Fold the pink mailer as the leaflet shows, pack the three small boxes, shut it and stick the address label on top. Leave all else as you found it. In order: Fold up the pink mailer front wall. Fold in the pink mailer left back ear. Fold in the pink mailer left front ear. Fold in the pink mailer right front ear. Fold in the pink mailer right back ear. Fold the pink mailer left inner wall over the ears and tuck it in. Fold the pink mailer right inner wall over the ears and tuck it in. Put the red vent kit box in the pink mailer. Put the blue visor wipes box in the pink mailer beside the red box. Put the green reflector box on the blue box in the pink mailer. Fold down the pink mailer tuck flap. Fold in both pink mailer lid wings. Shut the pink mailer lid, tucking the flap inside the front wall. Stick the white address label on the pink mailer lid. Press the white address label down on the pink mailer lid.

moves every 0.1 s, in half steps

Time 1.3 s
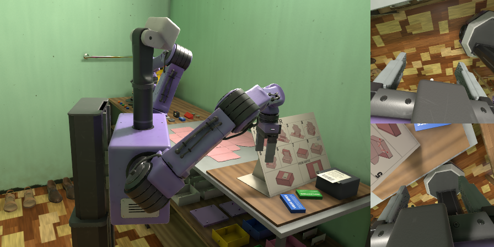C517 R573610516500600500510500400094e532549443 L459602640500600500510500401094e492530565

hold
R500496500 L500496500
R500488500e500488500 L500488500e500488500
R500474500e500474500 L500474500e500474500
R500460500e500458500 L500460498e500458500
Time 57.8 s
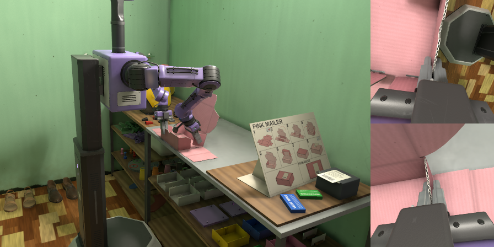C517 R523652660546585525546500411006e526552587 L475650684511597478411499454007e428555757

R490516497525498455500e495570505
R492514497520500463500e493562507
R496510500513500476500
R498508500
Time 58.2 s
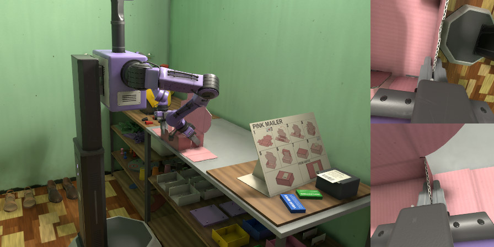C517 R522654660560573533547501412006e525561587 L475650684511597478411500454007e428555757

hold
hold
hold
L502500500502500500519
hold
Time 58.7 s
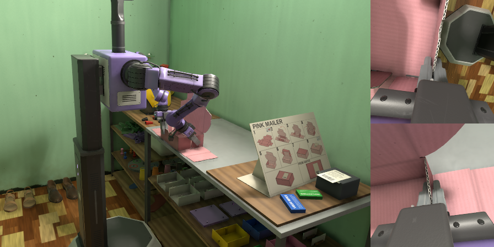C517 R522654660560573533547501412006e525561587 L475650684511597478411500454021e428555757

R500508500
hold
L498480504
L493444513e470472516
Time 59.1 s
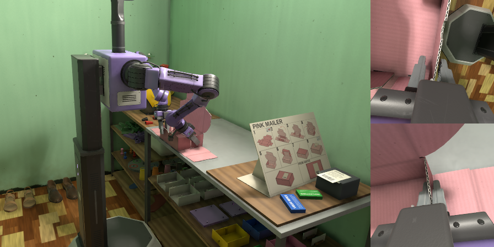C517 R522654660560573533547501412006e525561587 L475649684511597479411500454026e428555757

L487420530498492502500
L484420550495478505500
L480440575489458509497
L477462599484438514500e366494528
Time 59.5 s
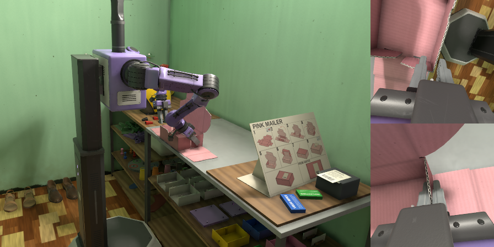C517 R522654660560572534547501412006e525561588 L472636694512597477420496440023e415548761

L473480618480422518496
L472490626478414519500
L477500628475408513495
L480514625475404507500
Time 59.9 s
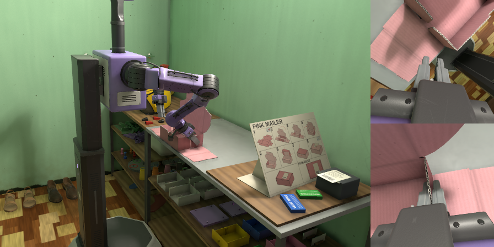C517 R521654660560572534547501412006e525562587 L467634716517594470461479410014e390550763

L486530622473400497496
L490546622474398487500
L496558621477394478500
L496568621479392472500
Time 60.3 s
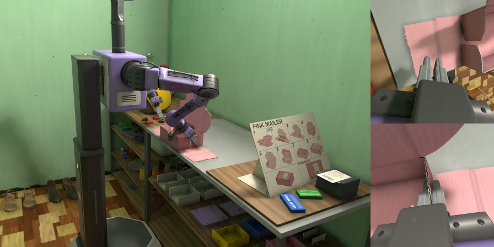C517 R521654660560572533547501412006e525561587 L466642737543587475519464408009e370556758

L497556599483410476491
L497534559490446483500
L501512522
R504508500503502492500
